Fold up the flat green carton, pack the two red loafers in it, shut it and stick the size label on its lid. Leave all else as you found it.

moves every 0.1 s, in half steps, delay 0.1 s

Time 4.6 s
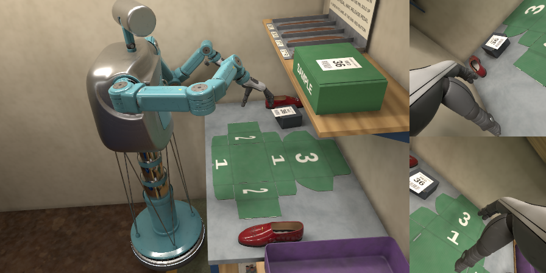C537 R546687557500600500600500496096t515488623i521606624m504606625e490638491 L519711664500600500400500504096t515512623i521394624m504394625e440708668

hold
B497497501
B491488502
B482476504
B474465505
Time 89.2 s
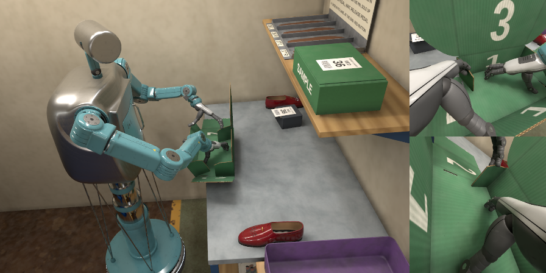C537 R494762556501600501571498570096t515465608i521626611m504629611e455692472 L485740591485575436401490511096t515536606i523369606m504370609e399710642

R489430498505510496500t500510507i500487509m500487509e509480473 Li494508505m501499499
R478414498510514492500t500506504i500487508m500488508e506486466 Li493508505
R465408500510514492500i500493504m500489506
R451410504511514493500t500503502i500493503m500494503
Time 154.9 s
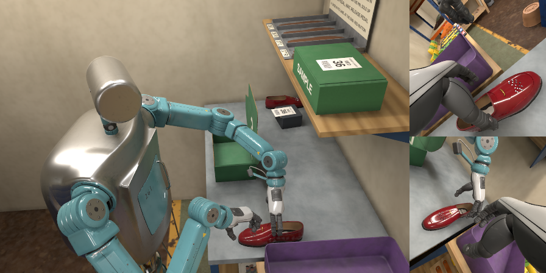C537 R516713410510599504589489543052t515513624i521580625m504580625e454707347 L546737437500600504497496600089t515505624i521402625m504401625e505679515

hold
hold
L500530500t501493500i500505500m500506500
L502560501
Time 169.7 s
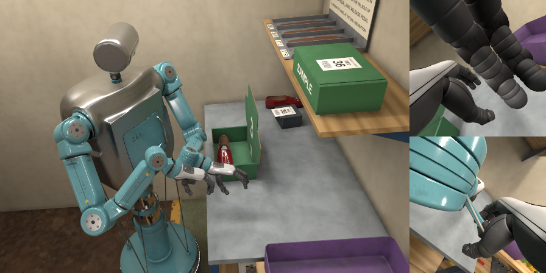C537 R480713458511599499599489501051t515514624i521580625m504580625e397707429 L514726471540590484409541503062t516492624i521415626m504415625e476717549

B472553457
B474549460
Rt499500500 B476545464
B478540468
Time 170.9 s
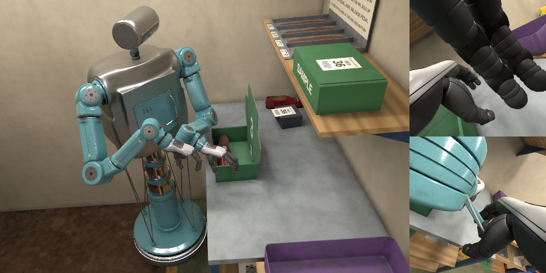C537 R471713490510599497597489476051t515514624i521580625m504580625e383707481 L507726494535590475412541525062t516492624i521415626m504415625e488717579

hold
hold
hold
hold
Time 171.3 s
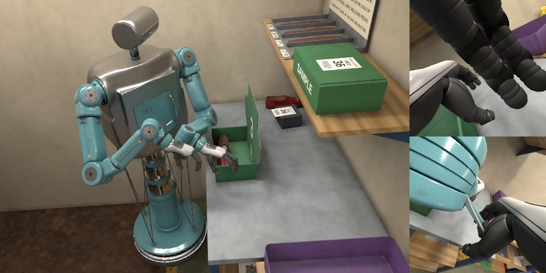C537 R471713490510599497597489477051t515514624i521580625m504580625e383707481 L507726494535590475412540525062t516492624i521415626m504415625e488717579

R500500500 L502498524499494486500t500505500i500495500m500495500
L504496549497490470500t500510500i500489500m500489500
L503496565495486465500t500513500i500487500m500487500
L502496571494484466500
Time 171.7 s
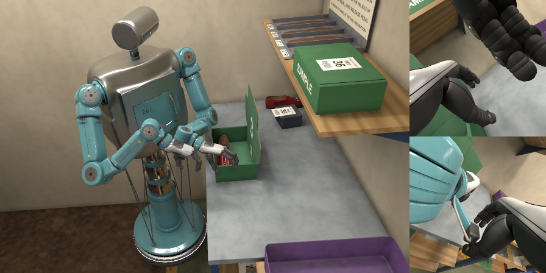C537 R471713490510599497597489476051t515513624i521580625m504580625e383707481 L508726500547585475417552520076t515498624i521407626m504408625e489718582

L502496575493482465500
L500496582490482466500e485522561
L501496589489480468500e462528575
L501496596490480471500e451526583
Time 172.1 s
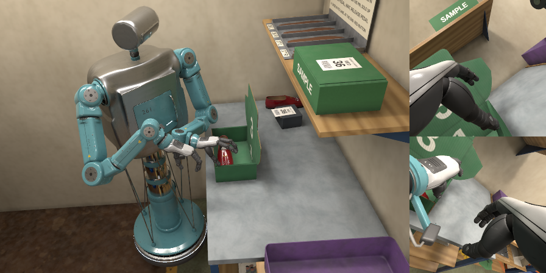C537 R471713490510599497597489476051t515513624i521580625m504580625e383707481 L509724517569569478430571506089t515506624i521401626m504401625e488722593

L500496602487478471500e454518585
L502494606484478472500e451512587
L501494608483476474500e442506589
L503496609484476476500e436500588
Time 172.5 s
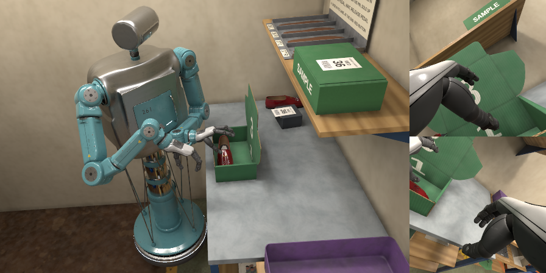C537 R471713490510599497597489476051t515513624i521580625m504580625e383707481 L510722538584552483446584489089t515506624i521401626m504401625e478726611

L506496608483476478500e434492584
L509496610482478480500e445486577
L510496608480478483500e448480572
L513496608479478485500e446478563
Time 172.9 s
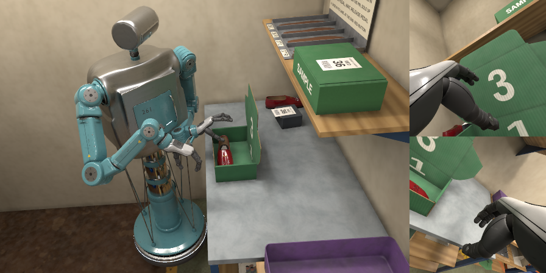C537 R471713490510599497597489476051t515513624i521580625m504580625e383707481 L511721562592537491462588470089t515506624i521401626m504401625e466724629

L515498607478476487500e446474556
L519498609477476488500e459472553
L523500607476476490500e465472547
L527500607476476493500e470474543
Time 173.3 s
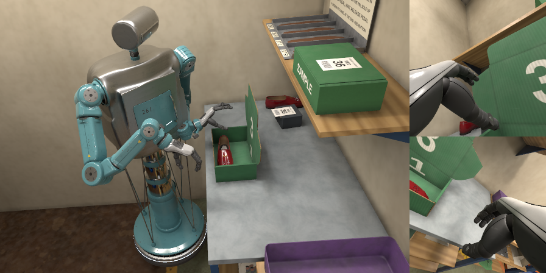C537 R471713490510599497597489476051t515513624i521580625m504580625e383707481 L515720585596528501476584451089t515506624i521401626m504401625e456719642

L531502604475476495500e470474535
L536502603474478496500e472474532
L542504602473478498500
L546506599472476500500e492480525
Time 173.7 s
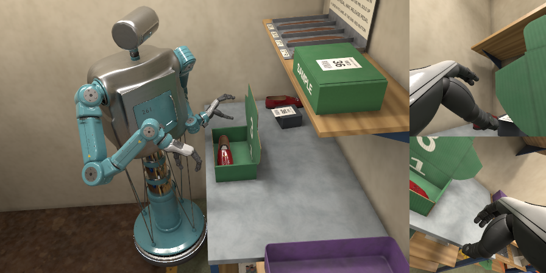C537 R471713490510599497597489476051t515513624i521580625m504580625e383707481 L523720610596525512490573432089t515506624i521401626m504401625e449712653

L552506596471476501500e487486513
L555508595472476504500e492490509
L560510591472478504500
L566510588471478506500
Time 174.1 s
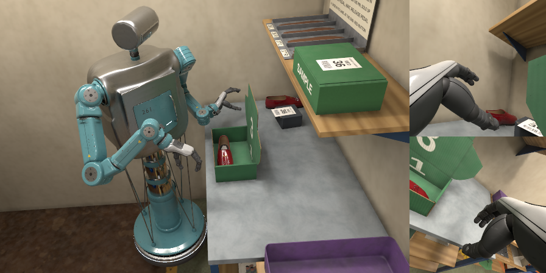C537 R471713490510599497597489476051t515513624i521580625m504580625e383707481 L532721628593529521500560420089t515506624i521401626m504401625e448709655

L574512583472478509500
L580512578473478510500e542510499
L583514572472478511500e553514497
L587516568471480513500e562516493
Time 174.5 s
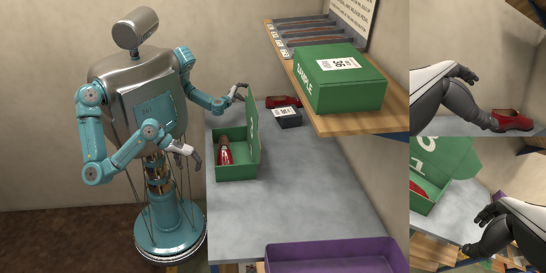C537 R471713490510599497597489476051t515513624i521580625m504580625e383707481 L548723646588537529511544411089t515506624i521401626m504401625e454709657

L593518562472480516500e571518486
L596518557475482518500e583514482
L600520550476484521500e594510479
L603520545476484521500e602504477
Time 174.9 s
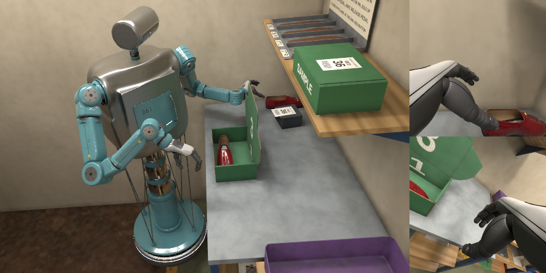C537 R471713490510599497597489476051t515513624i521580625m504580625e383707481 L566727659579551532520529406089t515506624i521401626m504401625e468712655

L608522538478486524500e613494474
L609522532481488528500e618482470
L608522525483492532500e620472467
L603522519487498534500e615460466
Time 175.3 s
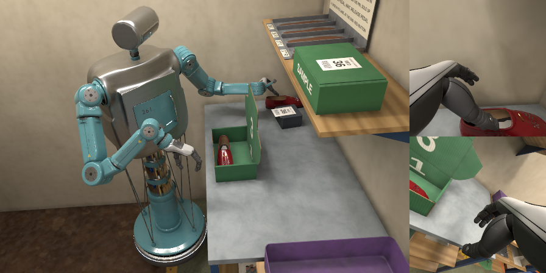C537 R471713490510599497597489476051t515513624i521580625m504580625e383707481 L587732668566568532526519405089t515506624i521401626m504401625e490711650

L580518510492504537500
L556512503497510536500
L529506499498508522500
L510502499499504509500
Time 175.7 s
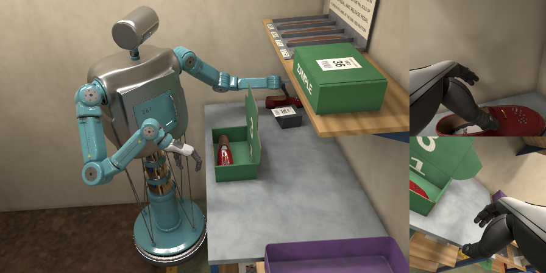C537 R471713490510599497597489476051t515513624i521580625m504580625e383707481 L602735670548583527519521404089t515506624i521401626m504401625e510703644

hold
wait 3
L502502497
hold
L499500497
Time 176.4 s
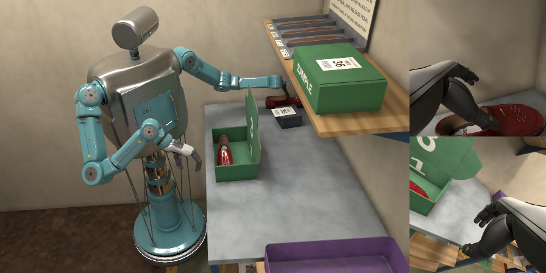C537 R471713490510599497597489476051t515513624i521580625m504580625e383707481 L602736670547584527517521404089t515506624i521401626m504401625e512702643

hold
hold
hold
L500530493500510500500t500494500i500504500m500505500
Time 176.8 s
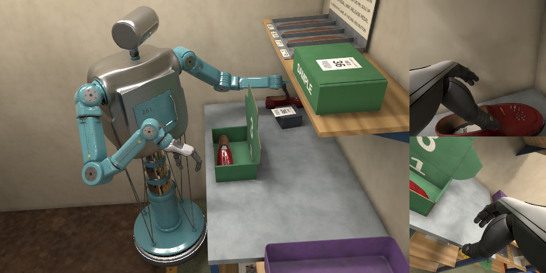C537 R471713490510599497597489476051t515513624i521580625m504580625e383707481 L602736669547584527517521404089t515506624i521401626m504401625e512702643

L499558486500516500500
L498570487500514500500i500504500m500505500
L500562493t499495500i500504500m500505500
L499552497500504500500t499495500m500505500
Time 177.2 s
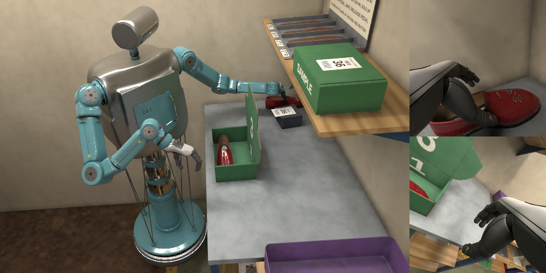C537 R471713490510599497597489476051t515513624i521580625m504580625e383707481 L602747667549584523509521403078t516500624i521406626m504407625e509705643

L499542497t500495500i500504500m500505500
L500526500t500495500i500504500m500505500
L500512500t500495500m500505500
Lt500501500i500504500m500505500
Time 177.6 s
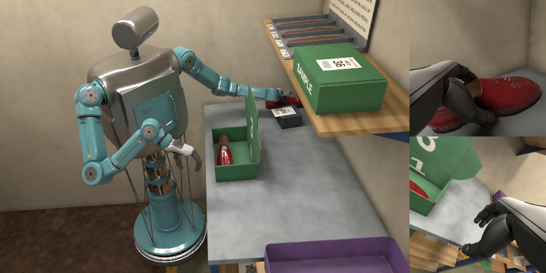C537 R471713490510599497597489476051t515513624i521580625m504580625e383707481 L602754667549584522508521403067t515494624i521411626m504413625e509706640

Lt500501500i500504500m500505500
Lm500501500
Li500504500m500499500
Li500504500
Li500504500
Lt500487500i500506500m500505500
Lt501474498i500514499m500509499
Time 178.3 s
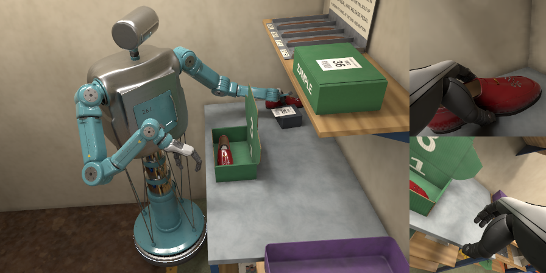C537 R471713490510599497597489476051t515513624i521580625m504580625e383707481 L602754667549584522508521403064t515495624i521417626m504415625e509706640

Lt502464494i499521497m500512498
Li499522496
Lt503465493i499524495m500514497
Li500524495
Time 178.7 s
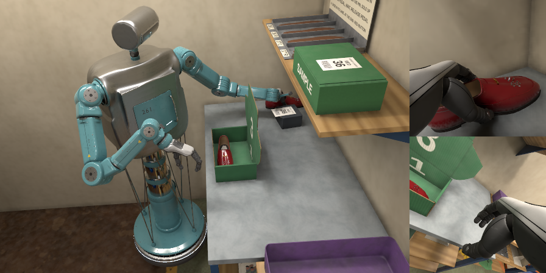C537 R471713490510599497597489476051t515513624i521580625m504580625e383707481 L602754667549584522508521403055t515489624i521419625m504419625e509707640

hold
hold
L500496500
L500486500
